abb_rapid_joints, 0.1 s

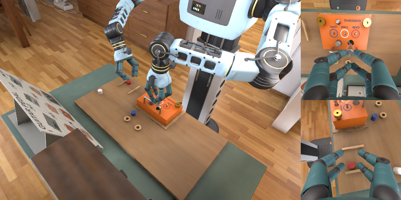R joints -1 63 -24 117 82 -59 35, 374 -197 79, 10 57 -82, 99 -17 0, 32, tips 18 -24 131, 19 24 131, -19 24 131, -19 -24 131. L joints 69 23 -80 95 71 -93 -20, 450 42 150, -1 0 -100, -1 100 0, 14, tips 19 13 130, 19 -17 130, -19 -3 131, -19 6 130. Torso joints 706. Base. Camera 875 367 665, -54 -46 -71, -68 73 5
T_ROB_R: MoveAbsJ [-1.0,62.8,-24.5,116.9,82.4,-59.0,35.2], vmax, fine, tool0;
T_ROB_R: g_MoveTo 32.3;
T_ROB_R: Set_thumb [18.3,-24.5,131.1];
T_ROB_R: Set_index [18.6,24.0,131.5];
T_ROB_R: Set_middle [-18.6,23.9,131.2];
T_ROB_R: Set_ring [-18.6,-24.4,130.9];
T_ROB_L: MoveAbsJ [69.0,23.3,-79.8,94.8,71.4,-93.0,-20.0], vmax, fine, tool0;
T_ROB_L: g_MoveTo 14.0;
T_ROB_L: Set_thumb [19.0,12.8,130.0];
T_ROB_L: Set_index [18.6,-17.4,130.5];
T_ROB_L: Set_middle [-18.6,-3.5,130.5];
T_ROB_L: Set_ring [-18.6,6.3,130.0];
Set_torso [706.1];
Set_base [0.0,0.0,0.0];

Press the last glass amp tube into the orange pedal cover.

T_ROB_R: MoveAbsJ [-1.0,62.8,-24.5,116.9,82.3,-59.0,35.3], vmax, fine, tool0;
T_ROB_R: g_MoveTo 31.8;
T_ROB_R: Set_index [18.6,24.1,131.4];
T_ROB_R: Set_middle [-18.6,24.0,131.1];
T_ROB_R: Set_ring [-18.6,-23.8,131.7];
T_ROB_L: MoveAbsJ [66.6,23.0,-81.5,93.3,69.6,-90.3,-21.4], vmax, fine, tool0;
T_ROB_L: g_MoveTo 0.1;
T_ROB_L: Set_thumb [18.9,-5.1,121.5];
T_ROB_L: Set_index [18.6,12.4,114.5];
T_ROB_L: Set_middle [-18.6,24.9,110.4];
T_ROB_L: Set_ring [-18.6,-21.0,111.5];
Set_base [-0.1,0.2,0.0];
